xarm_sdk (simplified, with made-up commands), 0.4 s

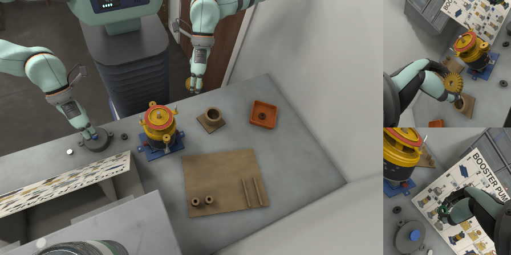R 450 -219 172, 0 0 -100, 99 15 0, 17, tips 12 25 104, 20 55 105, 5 55 105. L 431 122 222, 0 0 -100, -92 39 0, 48, tips 13 -8 105, 20 -68 105, 6 -68 105. Base. Camera 804 -100 760, -38 25 -89, 40 91 8
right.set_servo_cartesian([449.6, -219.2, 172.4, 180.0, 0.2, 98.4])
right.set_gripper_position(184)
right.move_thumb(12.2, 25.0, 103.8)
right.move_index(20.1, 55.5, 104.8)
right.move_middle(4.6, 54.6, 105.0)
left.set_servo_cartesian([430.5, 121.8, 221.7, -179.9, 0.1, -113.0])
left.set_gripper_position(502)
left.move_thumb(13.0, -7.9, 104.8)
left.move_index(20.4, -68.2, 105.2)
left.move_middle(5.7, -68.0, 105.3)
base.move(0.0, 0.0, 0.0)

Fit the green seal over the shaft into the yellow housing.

right.set_servo_cartesian([466.4, -140.1, 225.4, 179.9, 0.1, 98.5])
right.set_gripper_position(28)
right.move_thumb(12.9, 36.6, 100.2)
right.move_index(19.1, 49.2, 103.2)
right.move_middle(4.6, 49.3, 103.0)
left.set_servo_cartesian([430.4, 121.9, 221.9, -179.9, 0.1, -113.1])
left.set_gripper_position(346)
left.move_thumb(13.7, -22.6, 103.6)
left.move_index(19.7, -62.0, 104.6)
left.move_middle(5.6, -60.5, 104.1)
